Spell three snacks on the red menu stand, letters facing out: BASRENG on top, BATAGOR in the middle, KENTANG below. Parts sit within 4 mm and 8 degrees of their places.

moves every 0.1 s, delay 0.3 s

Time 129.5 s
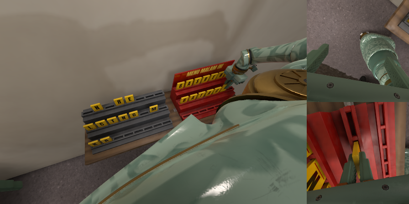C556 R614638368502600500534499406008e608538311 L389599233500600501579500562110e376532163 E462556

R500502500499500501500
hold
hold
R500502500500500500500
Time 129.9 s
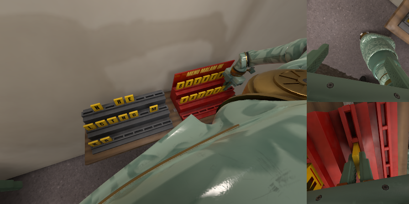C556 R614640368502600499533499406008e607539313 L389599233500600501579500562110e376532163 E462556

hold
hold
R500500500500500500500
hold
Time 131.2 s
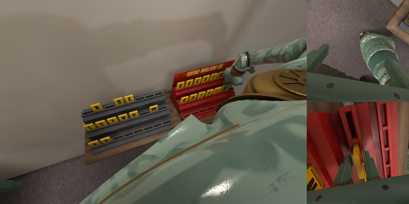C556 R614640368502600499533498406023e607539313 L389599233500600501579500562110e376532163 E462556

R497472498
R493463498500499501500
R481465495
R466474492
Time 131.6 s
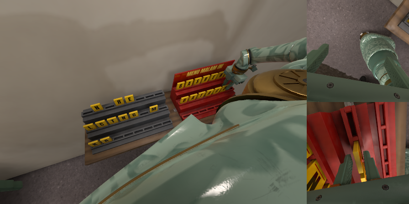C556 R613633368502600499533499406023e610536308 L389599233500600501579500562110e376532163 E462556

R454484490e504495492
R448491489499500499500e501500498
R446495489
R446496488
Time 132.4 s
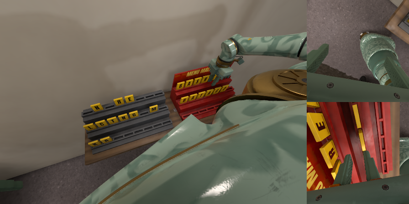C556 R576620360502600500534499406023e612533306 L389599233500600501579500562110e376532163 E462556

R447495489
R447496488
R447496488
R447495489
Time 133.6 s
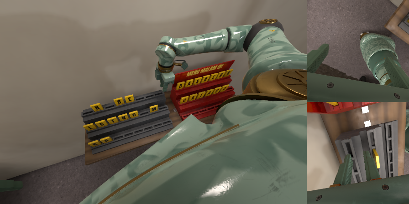C556 R504614346501600500534500406023e575544338 L389599233500600501579500562110e376532163 E462556

R447496488
R447495488
R447495488
R448497488
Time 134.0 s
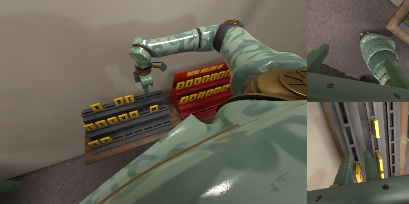C556 R481612340501600502533501406023e552546344 L389599233500600501579500562110e376532163 E462556

R452504489
R458513491
R473525495
R489534498
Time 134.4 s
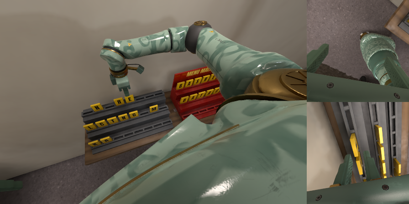C556 R458612335501600502533501406023e529547343 L389599233500600501579500562110e376532163 E462556

R498532500
R501524501
R501514500
R501505500
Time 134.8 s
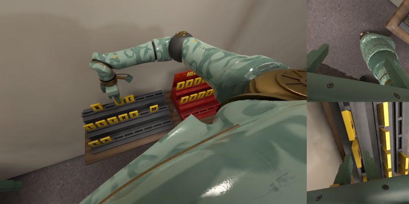C556 R450624334501600502534502406023e521555339 L389599233500600501579500562110e376532163 E462556

hold
hold
R501499500500500500477
hold
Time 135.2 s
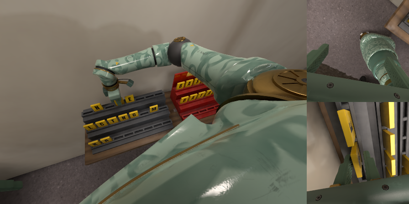C556 R450628334500600502534502406023e521557339 L389599233500600501579500562110e376532163 E462556

hold
hold
hold
R500498500
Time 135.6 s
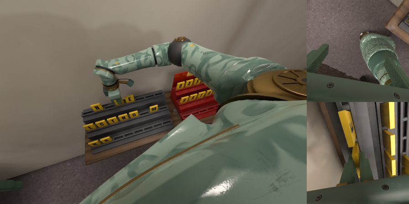C556 R450627334500600502534502406008e521556339 L389599233500600501579500562110e376532163 E462556

R500495501
R500490501
R500484500
R501474499
R501464497
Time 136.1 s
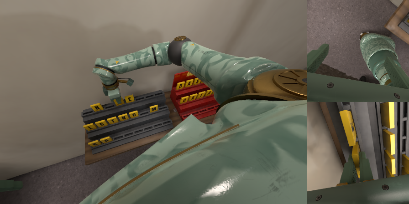C556 R450625334500600502534502406008e521555339 L389599233500600501579500562110e376532163 E462556

R506464492
R512470488
R524480492
R538490500
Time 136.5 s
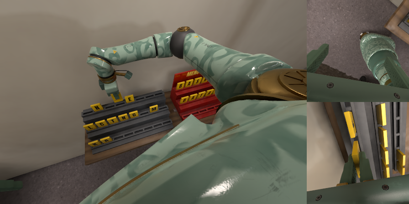C556 R451614333500600502534502406008e522550341 L389599233500600501579500562110e376532163 E462556

R548498506
R552502510
R553504511
R553505511
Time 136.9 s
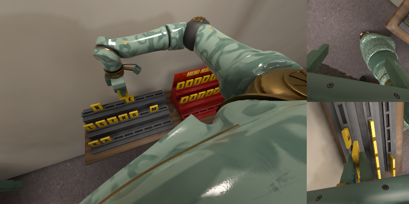C556 R466606332500600502533502406008e537544345 L389599233500600501579500562110e376532163 E462556

R553505512
R553504512
R553504511
R552504511
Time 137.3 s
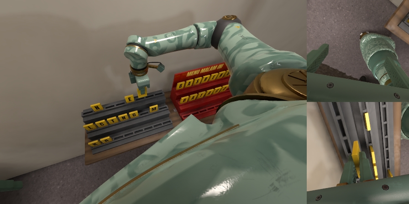C556 R489608337500600502533502406008e561543343 L389599233500600501579499562110e376532163 E462556

R552504511
R552504511
R552503512500500499500
R552503512
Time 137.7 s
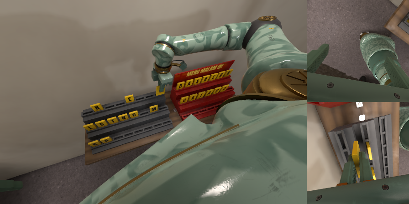C556 R512610342500600501533501406008e583541334 L389599233500600501579499562110e376532163 E462556

R552503511
R551503511
R551503511
R552504511
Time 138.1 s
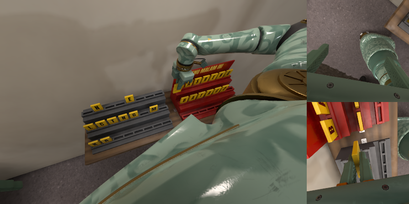C556 R535612347501600501534500406008e600538321 L389599233500600501579500562110e376532163 E462556

R552503512
R552503512e515496475
R551503512e512497478
R551503511e510496480
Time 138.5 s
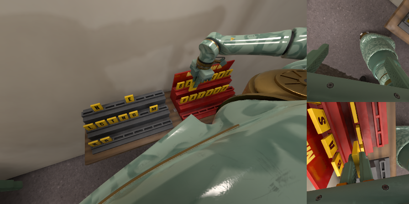C556 R555613351501600500534500406008e609535311 L389599233500600501579500562110e376532163 E462556

R552503511e508496483
R552503511e505497488
R552503512e503499493
R551503512e502499495
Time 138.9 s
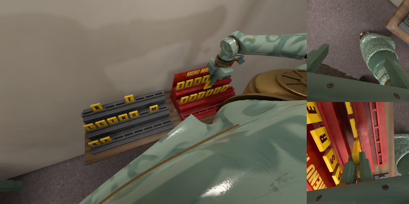C556 R581615356501600500534500406008e615532299 L389599233500600501579500562110e376532163 E462556

R552503511e501501498
R552503511e499503504
R550504512e497503508
R548506514e494505514
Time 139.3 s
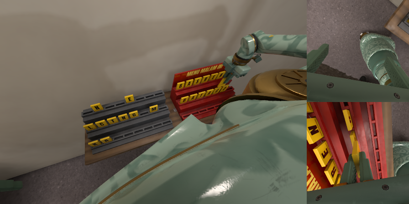C556 R604617361501600500533499406008e616532296 L389599233500600501579500562110e376532163 E462556

R537510516e492510519
R523516517500500500500
R509525515
R500533512
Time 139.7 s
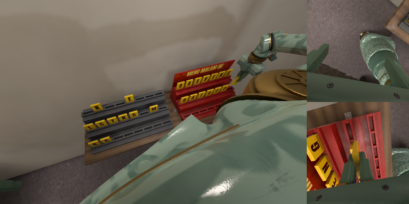C556 R625619367501600499534499406008e614535302 L389598233500600501579500562110e376532163 E462556

R497530508
R499521503
R500512499
hold
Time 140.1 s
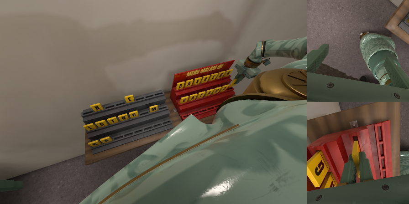C556 R627632372501600499534499406008e607539313 L389599233500600501579500562110e376532163 E462556

hold
hold
hold
R500502500500500499500
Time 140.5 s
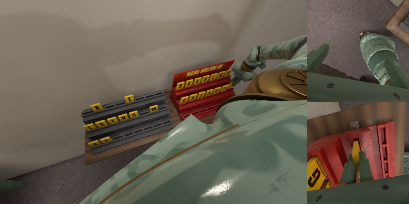C556 R627635372502600499534499406008e605540315 L389599233500600501579500562110e376532163 E462556

R501505500
R501509500
R500511500
R500508500500501499500
R500505500
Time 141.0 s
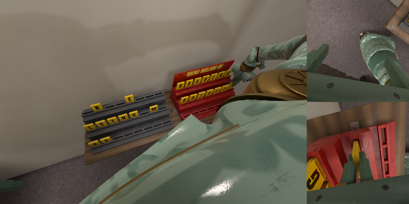C556 R627637372502600499534499406008e604541317 L389599233500600501579500562110e376532163 E462556

R500502500500500500500
hold
hold
R500501500500500500515
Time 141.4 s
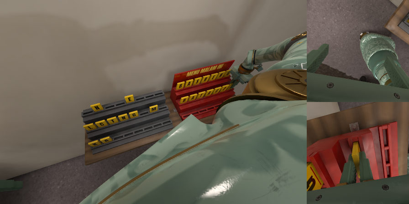C556 R627640373503600499533498406008e602542319 L389599233500600501579500562110e376532163 E462556

hold
hold
hold
R500498499
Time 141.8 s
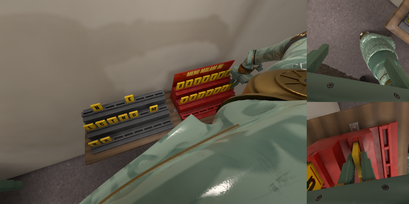C556 R627640372503600499534498406023e602542319 L389599233500600501579500562110e376532163 E462556

R500490499
R500480500
R497470499
R493464496
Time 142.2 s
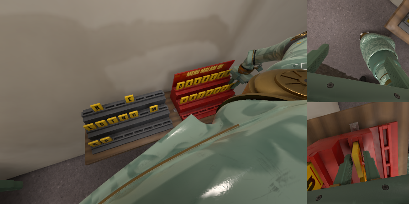C556 R627638372503600499534498406023e603541318 L389599233500600501579500562110e376532163 E462556

R481469491
R468479486
R458490481499499500500
R452498479
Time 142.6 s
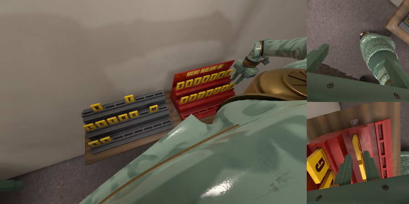C556 R623625371503600500533499406023e611537307 L389599233500600501579500562110e376532163 E462556

R450503478
R449504477
R449504477e501500498
R449504478e499503502
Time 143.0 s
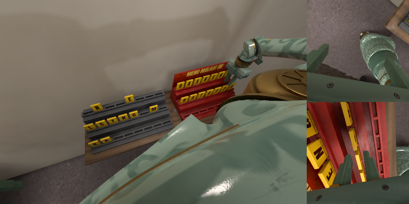C556 R603623362503600500534499406023e615533300 L389599233500600501579500562110e376532163 E462556

R449504478e498503505
R450504478
R450503478
R450503477
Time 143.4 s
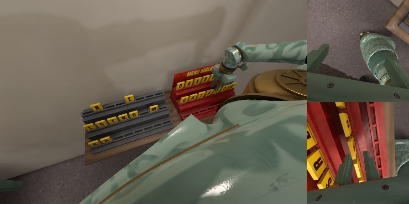C556 R581625353503600500534499406023e614533301 L389599233500600501579500562110e376532163 E462556

R451503478
R451503478
R451503478
R450503478
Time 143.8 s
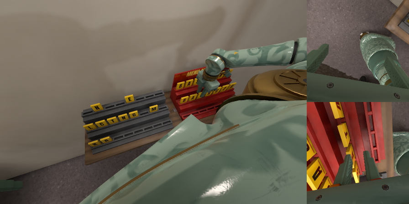C556 R558626344502600500534499406023e610535309 L389599233500600501579500562110e376532163 E462556

R450503479
R451503478
R451503478e461513532
R451502478500500501500e454509532
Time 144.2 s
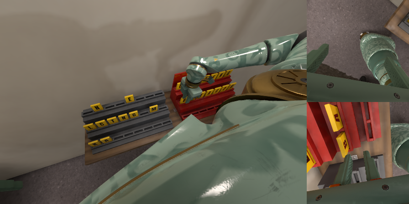C556 R536628334502600500534499406023e599540322 L389599233500600501579500562110e376532163 E462556

R450502478e451510529
R451503478e447513524
R451503478
R451502478
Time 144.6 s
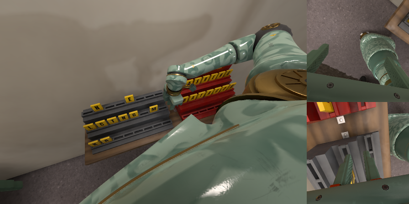C556 R514629325502600501534500406023e579546336 L389599233500600501579500562110e376532163 E462556

R451502478
R451502479
R451503478
R451502478
